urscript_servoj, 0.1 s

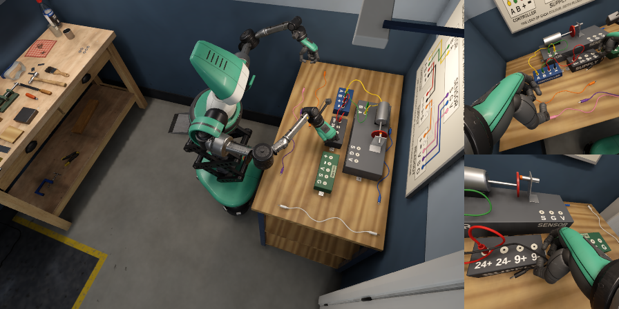R joints 105 12 -91 81 55 -81 111, 628 65 76, 14 32 -94, 85 -52 -5, 9, tips 18 30 106, 18 64 108, 7 43 74, -10 40 66, -22 39 59. L joints 128 102 -82 115 103 -82 28, 418 394 228, 0 -34 -94, -100 -8 3, 9, tips 17 -30 106, 18 -64 108, 6 -44 74, -10 -40 66, -22 -39 59. Torso joints 180. Base. Camera 558 -827 1347, -26 43 -86, 93 34 -11
servoj([1.8289, 0.2056, -1.5821, 1.4175, 0.9586, -1.4092, 1.9366]) # right
rq_move(232) # right
set_thumb([0.018, 0.030, 0.106]) # right
set_index([0.018, 0.064, 0.108]) # right
set_middle([0.007, 0.043, 0.074]) # right
set_ring([-0.010, 0.040, 0.066]) # right
set_little([-0.022, 0.039, 0.059]) # right
servoj([2.2261, 1.7765, -1.4314, 2.0114, 1.7954, -1.4374, 0.4917]) # left
rq_move(231) # left
set_thumb([0.017, -0.030, 0.106]) # left
set_index([0.018, -0.064, 0.108]) # left
set_middle([0.006, -0.044, 0.074]) # left
set_ring([-0.010, -0.040, 0.066]) # left
set_little([-0.022, -0.039, 0.059]) # left
set_torso([0.180])
set_base([0.000, 0.000, 0.0000])

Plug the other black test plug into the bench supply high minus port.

servoj([1.8061, 0.2050, -1.5930, 1.4136, 0.9362, -1.3919, 1.9461]) # right
set_index([0.018, 0.064, 0.107]) # right
set_little([-0.021, 0.039, 0.059]) # right
rq_move(232) # left
set_index([0.017, -0.064, 0.108]) # left
set_middle([0.006, -0.043, 0.074]) # left
set_little([-0.021, -0.039, 0.059]) # left
set_base([0.000, 0.000, -0.0001])
